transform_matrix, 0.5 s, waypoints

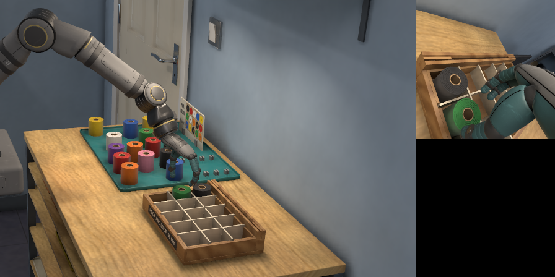R 543 -263 94, 0 0 -100, 50 -87 0, 51, tips 13 7 105, 18 71 105, 3 71 105. Base. Camera -74 -1741 803, 39 85 -35, 92 -39 7
matrix: 0.867 0.498 0.005 0.543 0.498 -0.867 0.002 -0.263 0.005 0.001 -1.000 0.094; gripper: 0.051; thumb: 0.013 0.007 0.105; index: 0.018 0.071 0.105; middle: 0.003 0.071 0.105
base: 0.000 0.000 0.000

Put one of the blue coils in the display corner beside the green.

matrix: 0.867 0.498 0.003 0.543 0.498 -0.867 0.003 -0.263 0.004 -0.001 -1.000 0.142
